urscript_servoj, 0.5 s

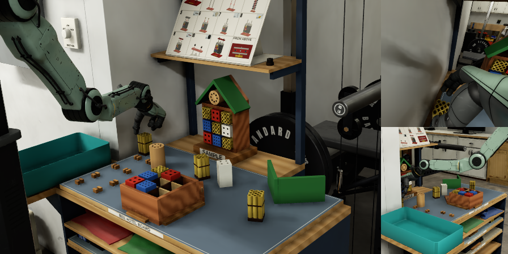R joints -4 31 57 12 -43 27, 812 130 828, 14 47 -87, 95 -30 -1, 61, tips 20 16 149, 31 96 150, 8 96 150, -13 49 80. Torso joints 687. Base. Camera -831 -941 1473, 84 44 -32, 45 -89 -6
servoj([-0.0744, 0.5333, 0.9979, 0.2100, -0.7587, 0.4658])
rq_move(120)
set_thumb([0.020, 0.016, 0.149])
set_index([0.031, 0.096, 0.150])
set_middle([0.008, 0.096, 0.150])
set_ring([-0.013, 0.049, 0.080])
set_torso([0.687])
set_base([0.000, 0.000, 0.0000])

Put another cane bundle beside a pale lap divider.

servoj([-0.0730, 0.5357, 0.9781, 0.2222, -0.7313, 0.4544])
rq_move(127)
set_thumb([0.020, 0.018, 0.149])
set_index([0.031, 0.094, 0.150])
set_middle([0.008, 0.093, 0.150])
set_base([0.000, 0.000, -0.0005])
